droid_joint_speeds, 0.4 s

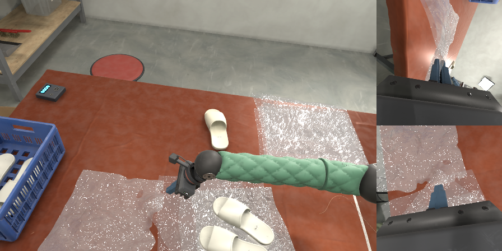R joints 59 -6 -91 90 55 -59 7, 510 471 133, 0 54 -84, 100 0 0, 0. L joints -42 4 60 121 85 -56 33, 245 688 105, 87 0 -49, 49 0 87, 2. Torso joints 656. Camera -11 397 1004, 69 4 -72, 13 -99 7

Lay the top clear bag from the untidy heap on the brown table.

[0.00, 0.00, 0.00, 0.00, 0.00, 0.00, 0.00, 1.00, -0.07, 0.28, -0.06, 0.20, -0.51, -0.19, 0.71, 1.00, 0.002]
